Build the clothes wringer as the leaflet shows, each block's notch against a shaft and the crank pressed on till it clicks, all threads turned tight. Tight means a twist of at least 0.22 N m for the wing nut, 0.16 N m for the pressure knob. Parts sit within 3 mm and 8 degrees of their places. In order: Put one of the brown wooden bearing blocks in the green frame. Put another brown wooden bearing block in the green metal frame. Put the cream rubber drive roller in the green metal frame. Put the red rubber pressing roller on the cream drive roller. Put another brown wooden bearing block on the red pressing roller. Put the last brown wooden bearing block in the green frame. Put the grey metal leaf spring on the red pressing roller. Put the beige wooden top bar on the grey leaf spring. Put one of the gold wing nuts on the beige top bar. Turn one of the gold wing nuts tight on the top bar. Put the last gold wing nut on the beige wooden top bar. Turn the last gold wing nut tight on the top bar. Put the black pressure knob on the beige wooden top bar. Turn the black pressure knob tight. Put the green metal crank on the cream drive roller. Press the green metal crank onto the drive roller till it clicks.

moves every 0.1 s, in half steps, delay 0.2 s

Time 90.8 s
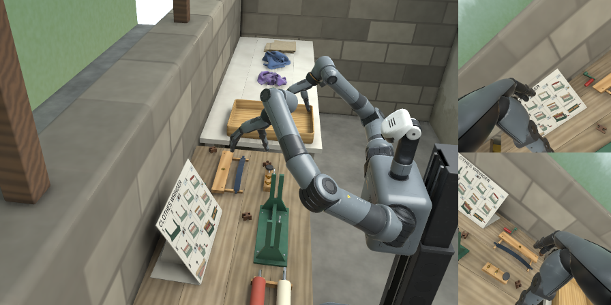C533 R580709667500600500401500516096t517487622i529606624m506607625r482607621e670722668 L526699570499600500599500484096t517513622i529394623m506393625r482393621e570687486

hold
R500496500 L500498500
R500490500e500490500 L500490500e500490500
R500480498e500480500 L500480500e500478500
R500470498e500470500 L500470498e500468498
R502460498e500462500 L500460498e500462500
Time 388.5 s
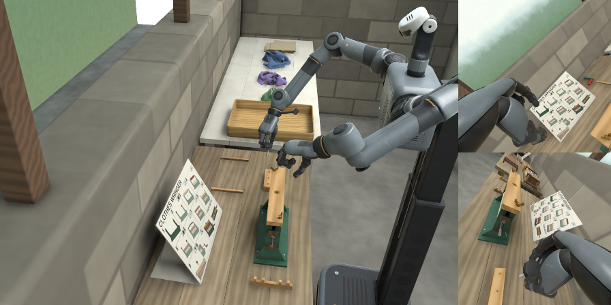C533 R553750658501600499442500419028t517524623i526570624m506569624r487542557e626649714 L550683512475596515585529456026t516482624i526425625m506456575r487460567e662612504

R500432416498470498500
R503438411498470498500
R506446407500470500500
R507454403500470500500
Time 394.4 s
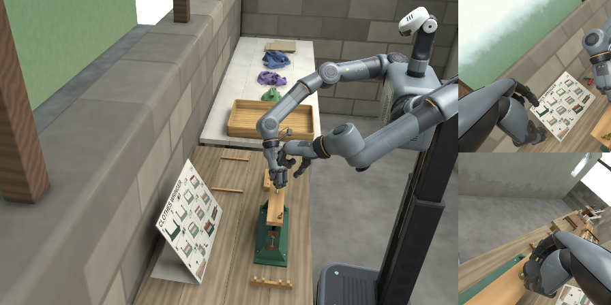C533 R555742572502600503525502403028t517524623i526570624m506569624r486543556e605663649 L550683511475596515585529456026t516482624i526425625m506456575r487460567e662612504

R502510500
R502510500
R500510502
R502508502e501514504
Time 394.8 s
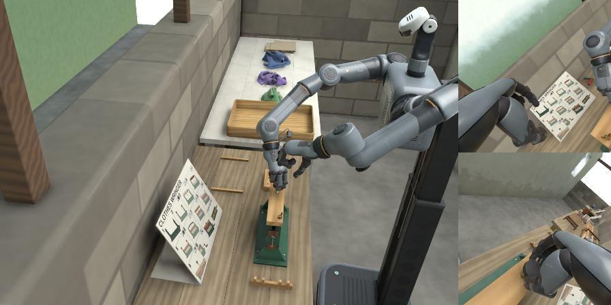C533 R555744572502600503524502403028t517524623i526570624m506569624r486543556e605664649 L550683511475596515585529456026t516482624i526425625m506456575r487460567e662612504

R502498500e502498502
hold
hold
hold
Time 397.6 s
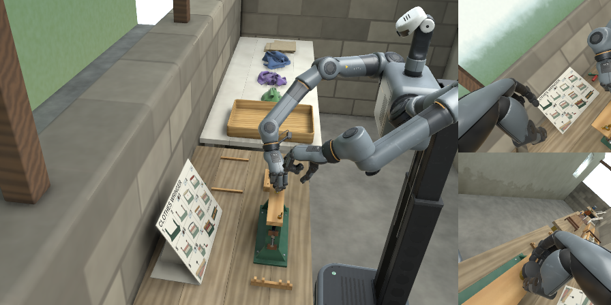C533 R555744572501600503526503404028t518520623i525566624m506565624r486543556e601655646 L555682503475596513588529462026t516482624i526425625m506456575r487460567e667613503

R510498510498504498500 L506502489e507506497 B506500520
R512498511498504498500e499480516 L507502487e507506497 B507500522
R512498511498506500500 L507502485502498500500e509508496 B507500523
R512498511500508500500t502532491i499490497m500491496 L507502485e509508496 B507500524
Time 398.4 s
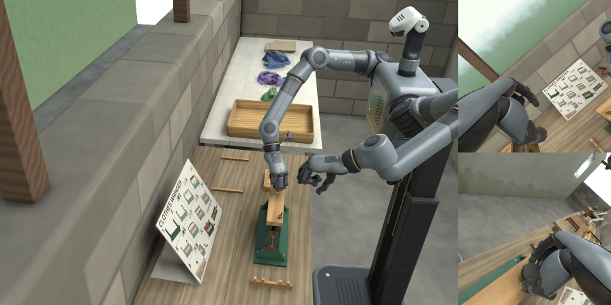C533 R555744571500600504527504404029t518516624i525562623m506561622r486543556e590645648 L564682489473596510592529474026t516482624i526425625m506456575r487460567e676616501

R513500515498508500500 L502504488e502504498 B508500528
R513500515498508498500 L505502487e504504499 B508501529
R513500515498508498500 Le504504499 B508501530
R513500515498508500500 L505506487 B509501529
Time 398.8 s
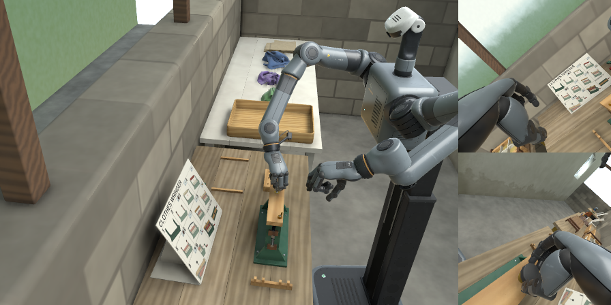C533 R556744570501600504528503404029t517515624i525561623m506560622r486543556e583642649 L569682481472596508594529481026t516482624i526425625m506456575r487460567e681617501

R513500515498508500500 L502506488 B509501528
R513500517498508498500 L498504489 B509501528
R511500516498508498500 B508501528
R511502516498508500500 B508501527
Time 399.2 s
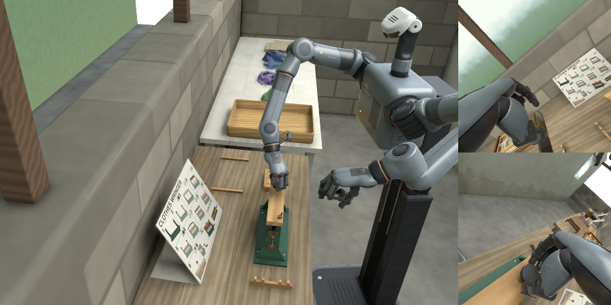C533 R556744570500600503528503404029t517514624i525560622m506558621r486543556e575639650 L576682473472596505595529488026t516482624i526425625m506456575r487460567e686617501

R511500514498508500500 L500506490 B508501526
R511502514498508498500 L498506489e493492503 B508501525
R509502514498508498500 L496506491e491490502 B507501524
R509502514500508500500m500498499 L496506491e491492502 B507501523
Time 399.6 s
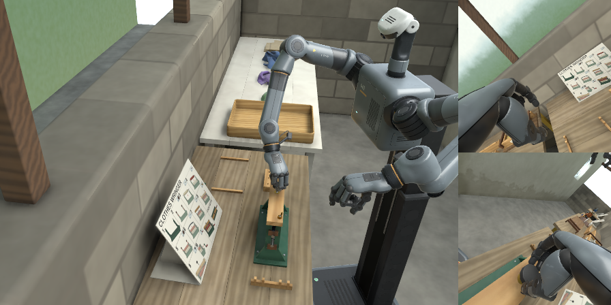C533 R556744570501600503528503404029t517513624i525560622m506558621r486543556e568636651 L582682466471596503596529495026t516482624i526425625m506456575r487460567e690617502

R509502514500508500500 L496504491500502500500e492494500 B507501522
R510502512498508498500 L496504491e492494500 B506501520
R508502512498506498500 L495504493e492492500 B505501518
R508502512498506500500 L495504493502502500500e492492500 B505501517
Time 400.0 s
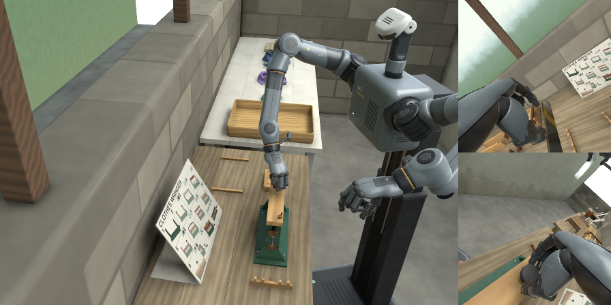C533 R556744570501600504528503404029t517513624i525560622m506558621r486543556e562635652 L587682461471596502596529500026t516482624i526425625m506456575r487460567e692615504

R508502512498506500500t503538490 L495504493e490494500 B505501516
R506502509498506500500 L493506495e490494500 B505501514
R505502507500504500500 L491504494500502500500e490492500 B504501512
R505502507500504500500 L491504496e490492500 B503501510
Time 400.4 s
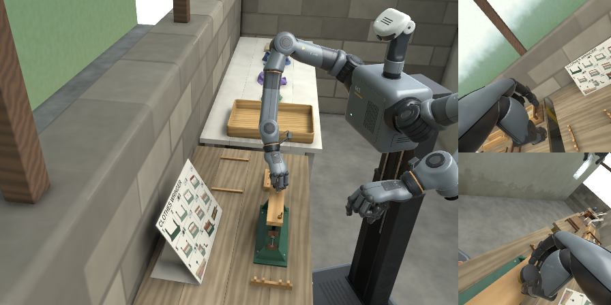C533 R556744570501600503527503404029t517514624i525560622m506559621r486543556e558634653 L591682457471596501596529504026t516482624i526425625m506456575r487460567e693614505

R503502507498504500500 L491504496500502500500e492494500 B503501508
R503502505498504498500 L493504496e492496498 B503501506
R502502502m500495498 L492502498e494496499 B502501504
R500502500500502500500t503535491i499493498m500494498 L490502500502502500500e494498499 B501501502
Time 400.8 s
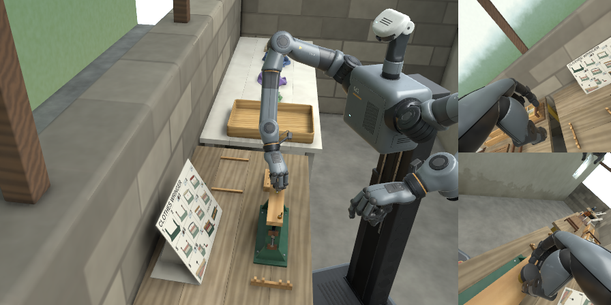C533 R555744571501600503527502404029t516516624i525562623m506561622r486543556e555634654 L592682455471596500596529506026t516482624i526425625m506456575r487460567e692612505

R500502500t503534491i499492498 L492502500e494500497
R498502500 L494502499500502500500e496500497
R498504500500502500500t503532491i499490497m500491497 L494502499e496498497
hold
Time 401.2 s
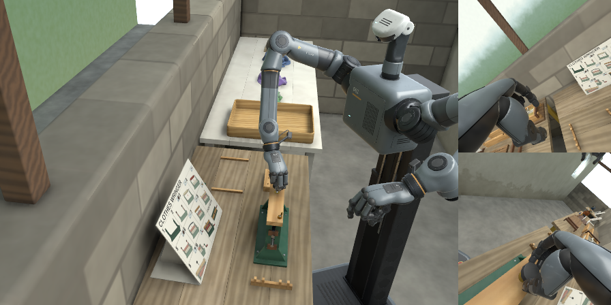C533 R555744572501600503526502403028t516518624i525564623m506563622r486543556e555634655 L591682455471596501596529506026t516482624i526425625m506456575r487460567e691612505

hold
L498502500
hold
hold
R500500500500538500500 B500500500
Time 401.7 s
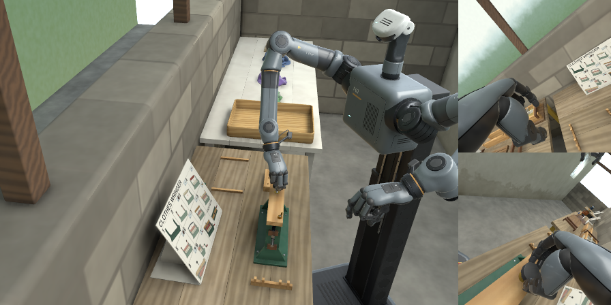C533 R555744572501600502525502403028t516519624i525564624m506563623r486543556e554634656 L590683455471596501596529505026t516482624i526425625m506456575r487460567e691612505

R500502500502578500500t503528493i499490497m500491496
R500502502502594502500t504526494i499492497m500492496
R502502502502594502500t504524495m500493497
R504502503502594500500t505523495i499492498e492532500
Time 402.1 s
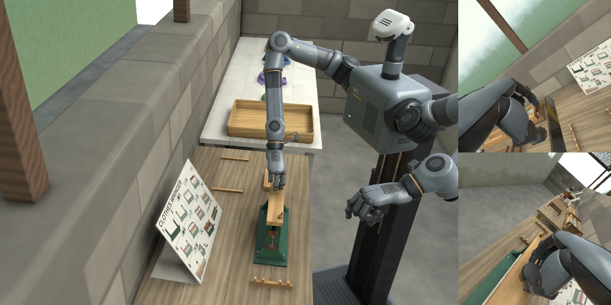C533 R555744572502600502489502401028t515519624i525564624m506563623r486543556e555635661 L590683455471596501596529505026t516482624i526425625m506456575r487460567e691612504

R504502501502594500500e489528475
R504502501500594502500t505525494i499489497m500489496e487526455
R506502501500594502500t505527493i499488496m500489495
R506504501502594500500e487526432
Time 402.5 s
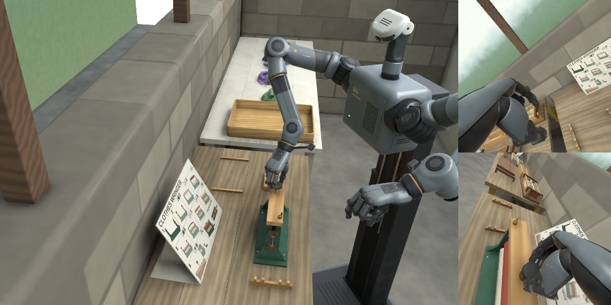C533 R554744573502600501427502431029t516520624i525565624m506565623r486543556e553642663 L590683455471596501596529505026t516482624i526425625m506456575r487460567e691612505

R508504500502594500500
R508504500502594500500t504528492i499487496m500488495e493536431
R508504500500586500500t505528492e497534440
R508504500500554500500
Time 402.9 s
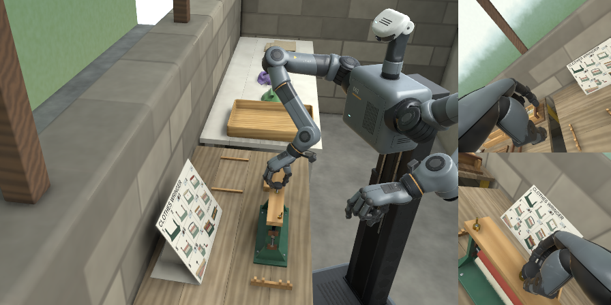C533 R554744573501600500400501494028t516520624i525566624m506565623r486543556e551648650 L590683455471596501596529505026t516482624i526425625m506456575r487460567e691612504

R508504500502520500500m500487494
hold
R507504497500500498500
R502498500500500500500
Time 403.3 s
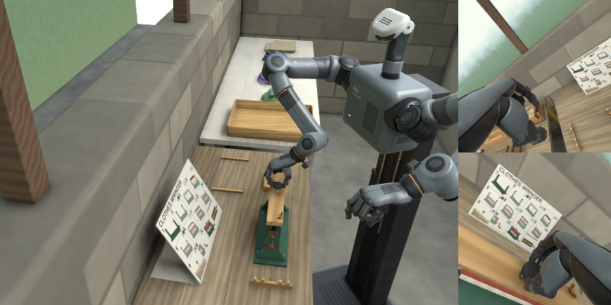C533 R555744574500600501404500527028t517521624i525567624m506565623r486543556e551653642 L589683455471596501596529505026t516482624i526425625m506456575r487460567e691611504

hold
hold
hold
R502500500500500500500
hold
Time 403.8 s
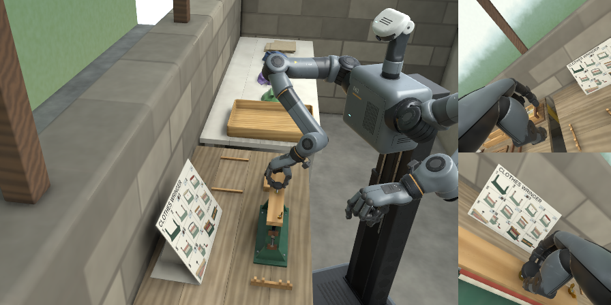C533 R555744574499600501404499527028t518521624i525567624m506565623r486543556e551653642 L590683455471596501596529505026t516482624i526425625m506456575r487460567e691611504

hold
hold
R500500500500500500500
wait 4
R502502498498500498500t501515497i499492498m500492497
R505504497499500496500t500501500i500499500m500499500
Rt500499500i500501500m500501500
Rt500498500i500501500m500501500
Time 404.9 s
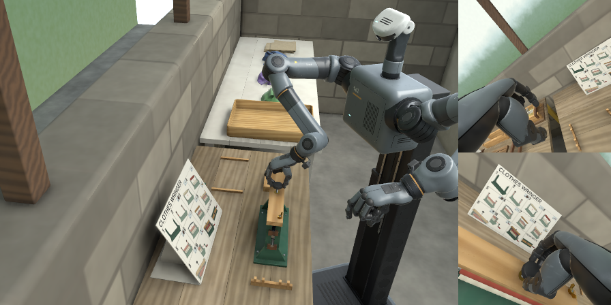C533 R555744574499600501404499527028t517521624i525567624m506565623r486543556e551653642 L590683455471596501596529505026t516482624i526425625m506456575r487460567e691611504

R504504499500498500500t500498500i500501500m500502500
R504502499500490500500t500497500i500502500m500502500
R502502498500456500500t500494500i501508500m500509501r500499503
R500502498500416498500t500496500i501509500m500510501r500499505e499464555
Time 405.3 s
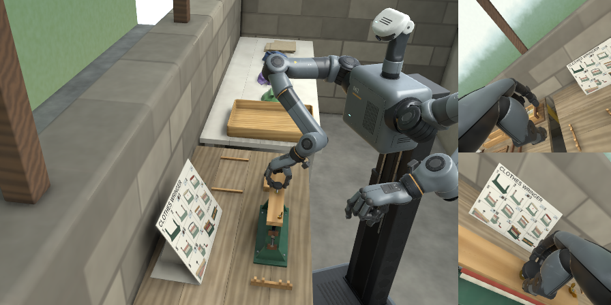C533 R555744574501600500404500527033t517519624i526570624m506568623r486543556e551653642 L590683455471596501596529505026t516482624i526425625m506456575r487460567e691611504

R502500500500396500500t500498500i501507500m500509501r500499505
R502498502498392500500i500502500m500503500r500499505e509460579
R501500504498390500500t500501500r500499505
R500500502500390500500m500499500r500499504e515466568
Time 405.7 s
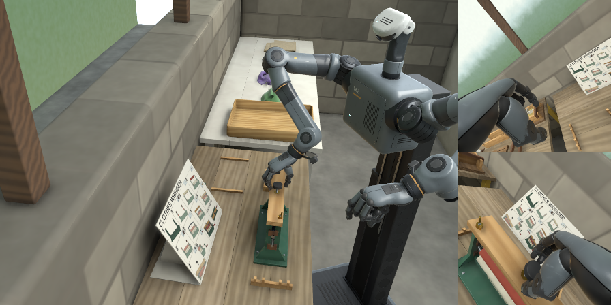C533 R555744573501600501403501475047t517514624i526578624m506578624r487542561e551648651 L590683455471596501596529505026t516482624i526425625m506456575r487460567e691611504

R500500502500390500500r500499503
R500500500500390498500
R500500500498392498500
R500500500498392498500
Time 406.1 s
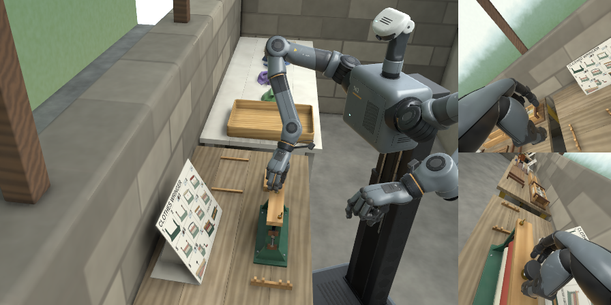C533 R556744573500600501452501412046t517515624i526578624m506578624r487541566e554641664 L590683455471596501596529505026t516482624i526425625m506456575r487460567e691611504

R498500502500392498500e496488450
R498498500500390498500
R498500502500390498500
R498500498500392498500e490528429
